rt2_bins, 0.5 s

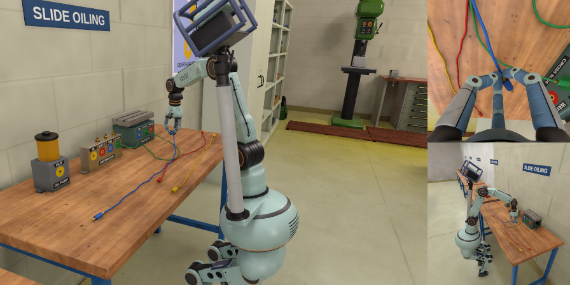R 443 -122 100, 5 -3 -100, 99 -12 5, 0, tips 0 -1 146, 12 9 146, -7 2 142. Base. Camera -528 1111 575, 48 -82 -32, -85 -52 5

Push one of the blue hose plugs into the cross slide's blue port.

0 147 147 135 127 124 196 255 128 128 128 128 128 128 128 128 128 128 128 128
